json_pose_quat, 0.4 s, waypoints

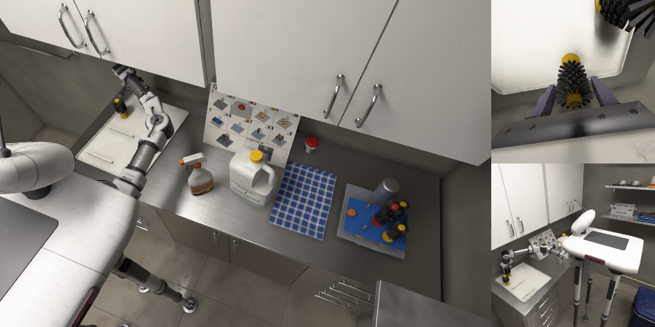R 871 311 84, 29 0 -96, 0 100 0, 66. Base. Camera 63 -512 1124, 51 16 -85, 35 -94 3
{"arm": {"position": [0.871, 0.311, 0.084], "rotation": [0.148, 0.000, 0.989, 0.001], "gripper": 0.066}, "base": [0.000, 0.000, 0.000]}

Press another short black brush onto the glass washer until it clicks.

{"arm": {"position": [0.871, 0.311, 0.083], "gripper": 0.040}}
